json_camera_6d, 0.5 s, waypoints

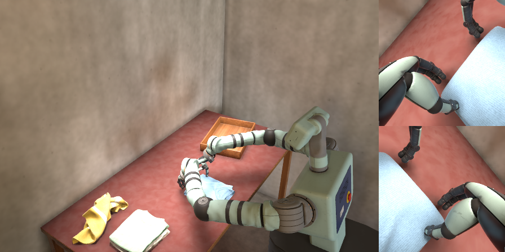R 65 257 1792, 13 93 34, -90 -3 44, 45, tips 13 11 105, 17 68 106, 3 68 105. L -9 311 1699, 24 86 45, 66 20 -72, 45, tips 12 -10 104, 18 -68 105, 4 -68 105. Base. Camera 1151, -2 -87 -50
{"right": {"position": [0.065, 0.257, 1.792], "rotation": [-0.419, 0.361, -0.833, -0.898, -0.030, 0.439], "gripper": 0.045, "thumb": [0.013, 0.011, 0.105], "index": [0.017, 0.068, 0.106], "middle": [0.003, 0.068, 0.105]}, "left": {"position": [-0.009, 0.311, 1.699], "rotation": [0.712, -0.473, 0.519, 0.660, 0.199, -0.725], "gripper": 0.045, "thumb": [0.012, -0.010, 0.104], "index": [0.018, -0.068, 0.105], "middle": [0.004, -0.068, 0.105]}, "base": [0.000, 0.000, 0.000]}

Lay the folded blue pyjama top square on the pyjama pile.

{"right": {"position": [0.066, 0.271, 1.800], "rotation": [-0.420, 0.367, -0.830, -0.898, -0.032, 0.440], "gripper": 0.045, "thumb": [0.013, 0.011, 0.105], "index": [0.017, 0.068, 0.106], "middle": [0.003, 0.068, 0.105]}, "left": {"position": [-0.008, 0.326, 1.706], "rotation": [0.712, -0.473, 0.519, 0.660, 0.200, -0.724], "gripper": 0.045, "thumb": [0.013, -0.010, 0.104], "index": [0.018, -0.068, 0.105], "middle": [0.004, -0.069, 0.105]}, "base": [0.000, 0.000, 0.000]}
